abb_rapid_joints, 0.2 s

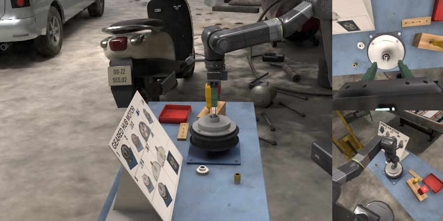R joints 4 32 66 0 82 20, 592 -99 209, 0 0 -100, -39 -92 0, 60. Torso joints 412. Base. Camera 1152 1338 806, -24 -89 -38, -96 27 -4
MoveAbsJ [3.6,32.2,65.8,-0.3,82.0,19.7], vmax, fine, tool0;
g_MoveTo 60.0;
Set_torso [411.7];
Set_base [0.0,0.0,0.0];

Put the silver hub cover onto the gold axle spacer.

MoveAbsJ [3.0,33.6,68.5,0.0,77.8,20.1], vmax, fine, tool0;
Set_base [-0.2,0.1,0.0];
